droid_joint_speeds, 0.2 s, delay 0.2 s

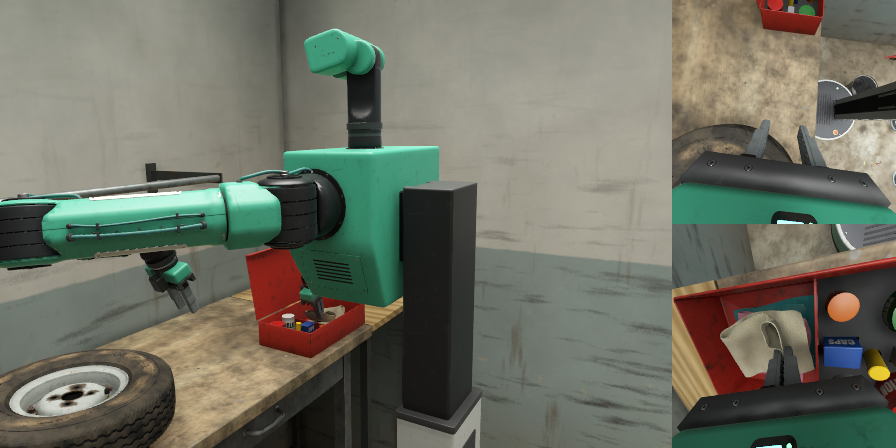R joints 62 63 -99 114 -127 80 -122, 445 -388 62, 1 -30 -95, -5 95 -30, 3. L joints 90 56 -103 123 -85 57 -31, 462 150 252, -3 -42 -91, -100 8 0, 41. Torso joints 839. Base. Camera -490 971 656, 53 -83 -17, -84 -54 -2

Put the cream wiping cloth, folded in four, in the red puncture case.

[0.00, -0.05, -0.01, -0.01, -0.01, 0.05, 0.03, 0.87, 0.00, 0.00, 0.00, 0.00, 0.00, 0.00, 0.00, 0.63, 0.000, 0.000, 0.000, 0.00]
